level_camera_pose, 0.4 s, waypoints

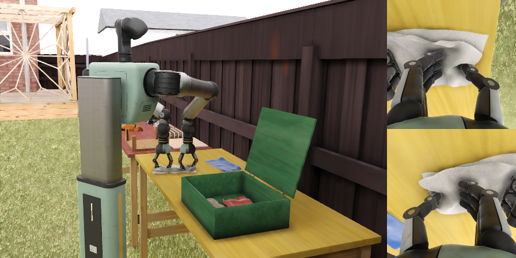R -28 613 2104, -1 100 0, -100 -1 -6, 35, tips 0 -30 145, 23 22 148, 0 24 148, -23 24 148. L -174 613 2093, -1 100 0, -100 -1 -7, 40, tips 0 29 145, 23 -24 148, 0 -29 148, -23 -26 148. Base. Camera 634, 0 18 98, 100 -1 0
R493653776499600500400499494035t500500500i500500500m500500500r500500500 L456653773499600500400499493040t500500500i500500500m500500500r500500500 B500500500

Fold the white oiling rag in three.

R494653776498600500400498493071t500484500i500522499m500521499r500520499 L455653773500600500400500493071t500516500i500480498m500485499r500482499
